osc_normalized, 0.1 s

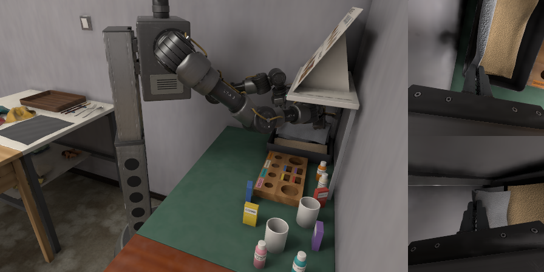R 794 -90 150, 70 41 -58, -25 -62 -74, 4. L 645 24 153, 31 -6 -95, -56 -82 -13, 4. Base. Camera -23 -1112 668, 19 87 -45, 98 -21 1

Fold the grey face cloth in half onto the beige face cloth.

[0.000, 0.001, -0.006, -0.034, 0.009, -0.014, 1.00, 0.001, -0.001, -0.006, 0.012, 0.005, 0.000, 1.00, 0.000, 0.000, 0.000]
